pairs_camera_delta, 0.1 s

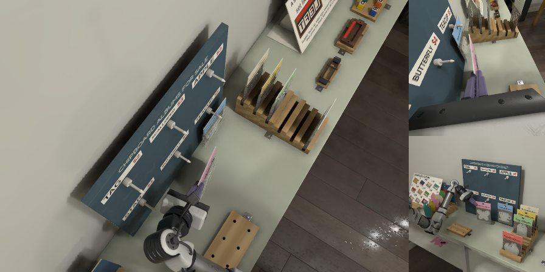R -16 137 1010, 35 -47 81, 91 38 -17, 1. Base. Camera 1162, 0 -37 -93

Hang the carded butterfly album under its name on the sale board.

position x=-29 y=-3 z=+4 rotation rx=+0.0 ry=-0.2 rz=-0.5 grip=-1 | base forward=+0 left=+0 turn_left=+0.0
